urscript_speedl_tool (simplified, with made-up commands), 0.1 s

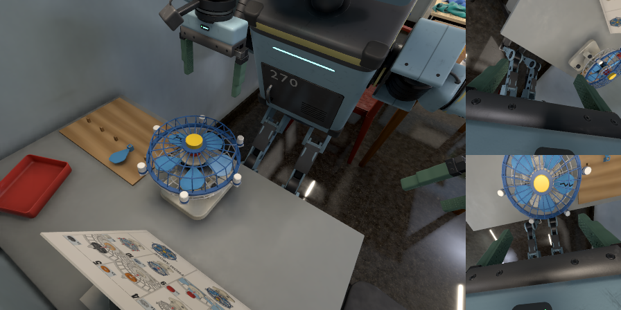R -16 285 454, 0 100 0, -83 0 56, 110. L 391 352 244, -40 90 20, -91 -42 7, 110. Base. Camera 644, 7 75 66, 100 -10 0

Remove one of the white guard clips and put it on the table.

right: speedl(in_tool([0.000, 0.000, 0.000, 0.00, 0.00, 0.00]), a=5)
right: rq_move(0)
left: speedl(in_tool([-0.042, 0.103, 0.067, 0.06, -0.13, 0.28]), a=5)
left: rq_move(0)
set_base([0.000, 0.000, 0.00])
